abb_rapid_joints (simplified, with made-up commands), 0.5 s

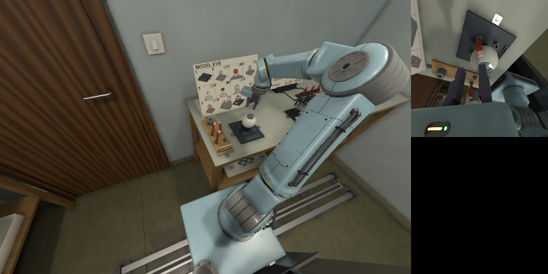R joints 75 33 60 102 -52 75 -152, 453 -266 154, 0 0 -100, -80 -60 0, 26. Torso joints 460. Base. Camera 11 158 602, 59 -22 -78, -35 -94 0
MoveAbsJ [75.5,32.9,59.8,102.4,-52.4,74.8,-152.3], v10, fine, tool0;
g_MoveTo 26.2;
Set_torso [460.0];
Set_base [0.0,0.0,0.0];

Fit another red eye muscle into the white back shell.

MoveAbsJ [70.7,25.0,59.1,111.5,-44.9,67.1,-124.9], v200, fine, tool0;
g_MoveTo 38.2;
Set_base [0.0,0.1,0.0];
